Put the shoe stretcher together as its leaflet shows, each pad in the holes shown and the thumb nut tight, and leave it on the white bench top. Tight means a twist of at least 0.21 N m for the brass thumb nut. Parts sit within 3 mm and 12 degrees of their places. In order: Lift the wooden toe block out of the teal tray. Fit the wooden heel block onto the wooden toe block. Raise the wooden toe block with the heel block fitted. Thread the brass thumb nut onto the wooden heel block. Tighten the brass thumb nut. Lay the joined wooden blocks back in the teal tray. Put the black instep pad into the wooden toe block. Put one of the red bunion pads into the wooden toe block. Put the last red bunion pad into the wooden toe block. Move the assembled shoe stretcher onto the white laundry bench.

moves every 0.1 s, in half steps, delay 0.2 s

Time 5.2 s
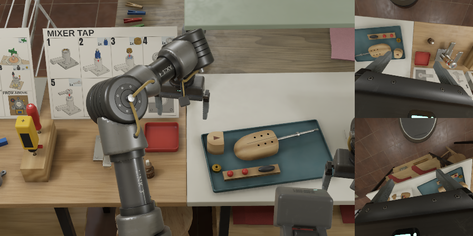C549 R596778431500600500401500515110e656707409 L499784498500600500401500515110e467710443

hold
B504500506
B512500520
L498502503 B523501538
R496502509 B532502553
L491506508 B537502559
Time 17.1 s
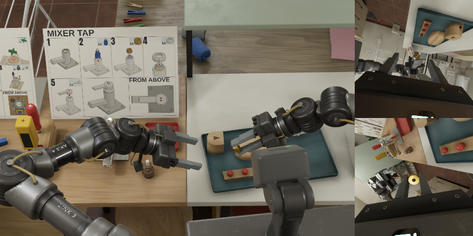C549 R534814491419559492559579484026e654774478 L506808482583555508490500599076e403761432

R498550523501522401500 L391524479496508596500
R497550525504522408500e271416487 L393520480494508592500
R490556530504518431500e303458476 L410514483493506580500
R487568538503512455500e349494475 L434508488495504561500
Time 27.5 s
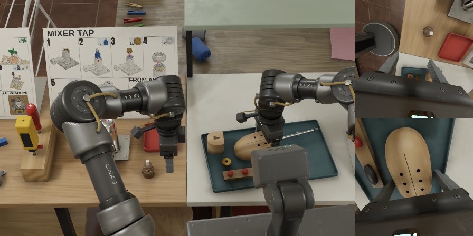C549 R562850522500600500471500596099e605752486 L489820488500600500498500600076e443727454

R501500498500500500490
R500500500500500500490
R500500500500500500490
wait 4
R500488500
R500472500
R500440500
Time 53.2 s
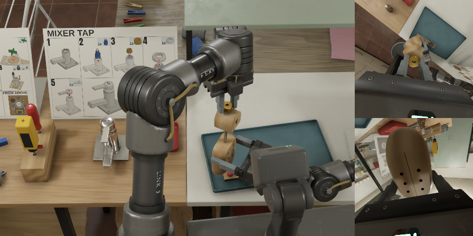C549 R524808488413501549451499413084e644801478 L527765487500600500595500532026e486692430

L498502499500620500500e503500500
L498502499500620500500e502500501
L501500498500620500500e504500498
L501500498500622500500e504500501
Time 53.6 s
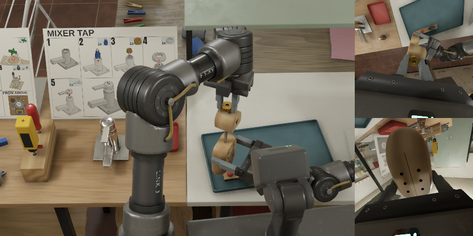C549 R524808488413501549451499413084e644801478 L527765486501600500588499452026e486692430

L501502498500622500500e503500500
L500500500500622500500e502500501
L498502499500616500500e500502503
L498502499500588500500
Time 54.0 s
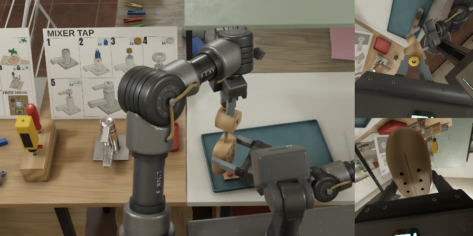C549 R524807488413500549451499413084e644801478 L527765486501600500522499403026e486692430

L498500499500560500500
L501500498500544500500e503500500
L501500498500542500500
L500502500500540500500e502502504
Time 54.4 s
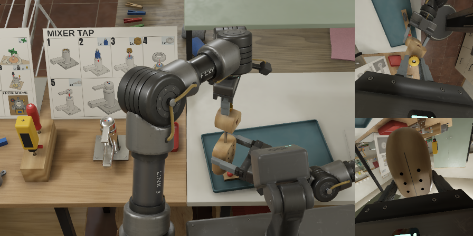C549 R524807488413501549451500413084e644801478 L527765486501600500467500406026e486692429

L500500500500544500500
L498500499500570500500e502500501
L500500497500592500500
L500502497500570500500
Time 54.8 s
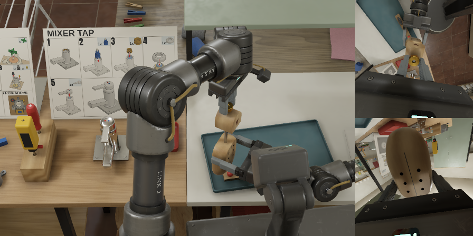C549 R524807488413501549451500413084e644801478 L527765487501600499440500420026e486692429

L501500498500530500500
L500500500500506500500
R500498500
hold
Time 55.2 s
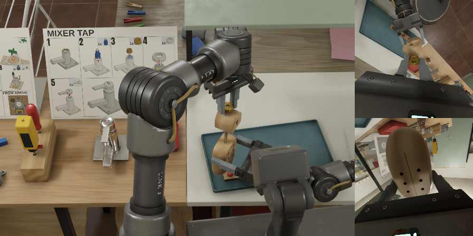C549 R524807488413501549451500413084e644801478 L527765486501600500414500449026e487691428

hold
hold
L500500497500500500512
hold
hold
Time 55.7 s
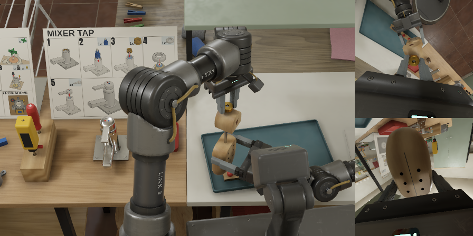C549 R524808488413501549451500413084e644801478 L527765486501600500414500449026e487691428

L500498500
L500498500500476500500
L501498498499432502500
L501500498499396502500
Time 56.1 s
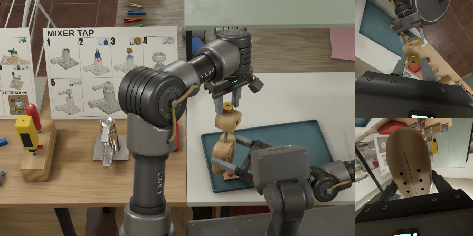C549 R524807488413501549451500413084e644801478 L527765486501600500414500449038e487691428

L500500500502382501500
L500500500502382501500
L498500499500380500500
L500500497500380500500
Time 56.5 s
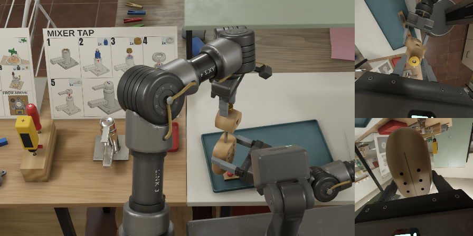C549 R524808488413501549451500413084e644801478 L527765487500600500467500406038e485693432

L500498500499382502500
L500500500499382502500e500508513
L501500498499382502500e500502503
L500500497500382500500e500498497
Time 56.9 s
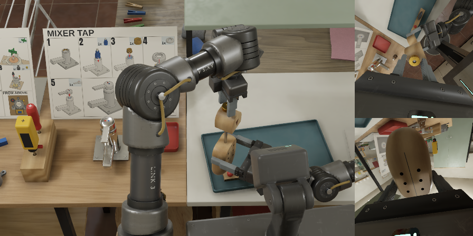C549 R524807488413501549451500413084e644801478 L527765487500600499547499411038e483696436

L500498497500382500500e498500499
L498500499502380501500e499502502
L500500500502380501500e502500501
L500500500500382500500e502498497
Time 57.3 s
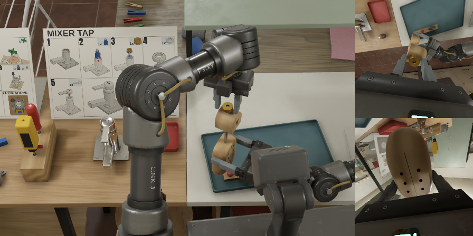C549 R524807488413501549451500413084e644801478 L527765486501600499596499474038e483697437

L501498498500382500500e504496495
L501498498500380500500e503498500
L500500497499380502500e500500503
L498500499500382500500e500500503
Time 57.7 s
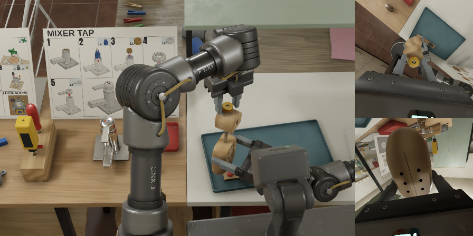C549 R524807488413501549451500413084e644801478 L527765486500600500585500553038e483696436

L500500500500382500500e500500500
L500500500500382500500e501500498
L501500498500380500500e502500501
L501500498500382500500e499500502
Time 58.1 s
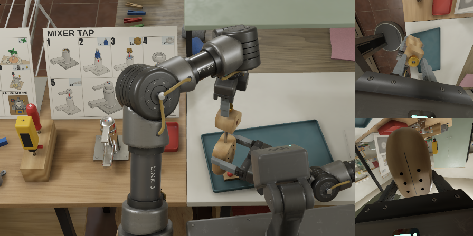C549 R524808488413501549451500413084e644801478 L527765487500600500519500598038e483696437

L498500499500382500500e500500500
L498500499500382500500e500500500
L498498499500380500500e500502503
L501498498500404500500
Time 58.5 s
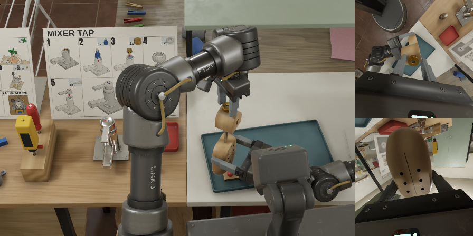C549 R524808488413501549451500413084e644801478 L527766486500600500441500581038e483696437

L501500498500448500500
hold
hold
hold
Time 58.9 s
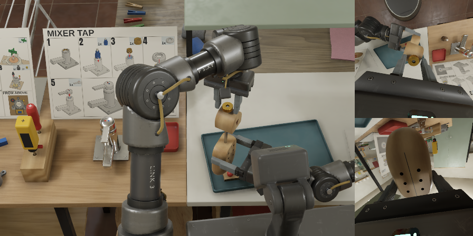C549 R524807488413501549451500413084e644801478 L527765486500600500408500539038e483697438

L498498499500502500462
hold
L500500500
L501500498
hold
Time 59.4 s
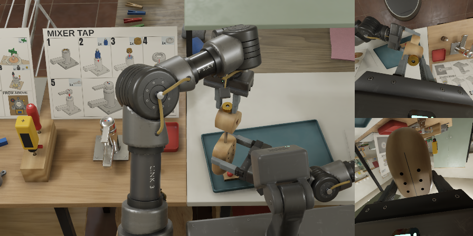C549 R524808488413501549451500413084e644801478 L527765486500600500408500540028e483697438

hold
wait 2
L500500500498546499500
L500500500498592499500
L501500498500616500500e507480473
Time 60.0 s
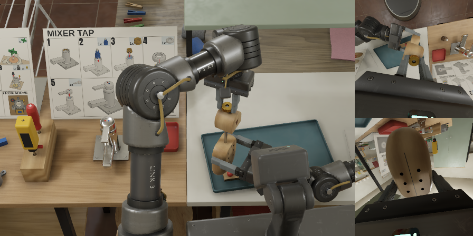C549 R524808488413500549451500413084e644801478 L527765486500600500408500540027e483697438

L500500497500620500500
L500500497500620500500
L498500499500620500500
L500500500500620500500
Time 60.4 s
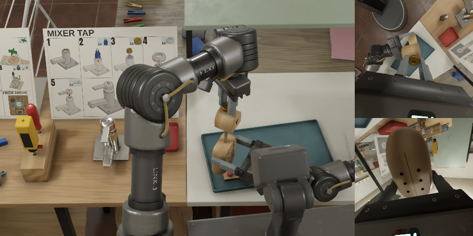C549 R524808488413501549451500413084e644801478 L527765487500600500456500590027e485694434

L500500500500620500500e504496491
L500500497500620500500e501500498
L500500497500620500500
L498500499500620500500e501498498
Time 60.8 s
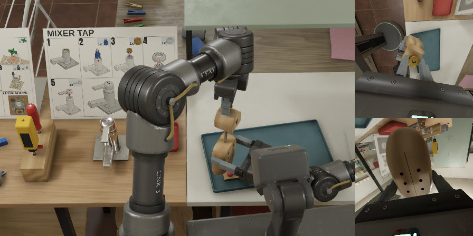C549 R524808488413501549451499413084e644801478 L527765487500600500536500593027e486692430

L498500499500622500500e502500501
L500500500500622500500e501502506
L500500500499620502500e503502502
L500500500499620502500e504502501
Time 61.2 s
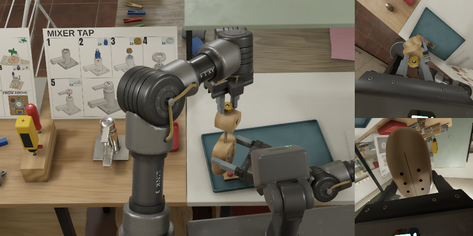C549 R524807488413501549451499413084e644801478 L527765486501600500594499535027e486692430

L500502497500620500500e503500500
L500500497500620500500e502500497
L498500499500620500500e504498498
L498500499500622500500e504500498
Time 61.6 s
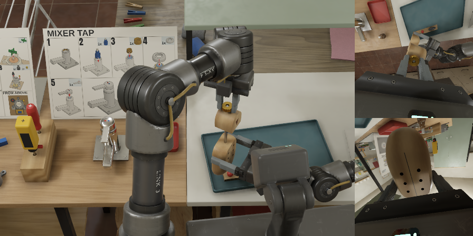C549 R524808488413501549451499413084e644801478 L527766487501600500589499455027e486692430

L500500500500622500500e502500501
L500500500502620501500e502500501
L500500500500620500500e502500501
L500502500500622500500e501500498
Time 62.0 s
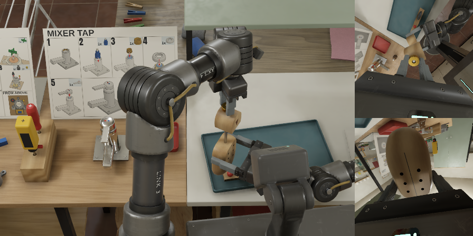C549 R524808488413501549451500413084e644801478 L527766486501600499526499403027e486692430

L500500500500620500500e502500497
L500500497500620500500
L500500497501612498500
L500500497500574500500
